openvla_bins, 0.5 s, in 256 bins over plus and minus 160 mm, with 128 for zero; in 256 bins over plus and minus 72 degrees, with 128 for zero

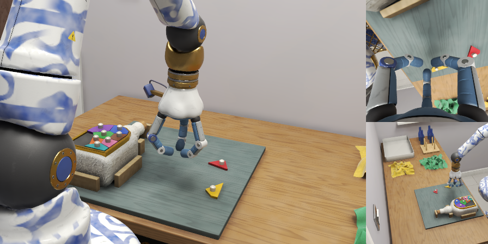R -11 66 837, -7 93 37, 94 -6 33, 19, tips 0 -17 132, 15 9 133, -15 9 132. Base. Camera 456, 5 -93 -36

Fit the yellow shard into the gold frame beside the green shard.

183 164 127 125 173 145 33 128 128 128 128 128 128 128 128 128 128 128 128
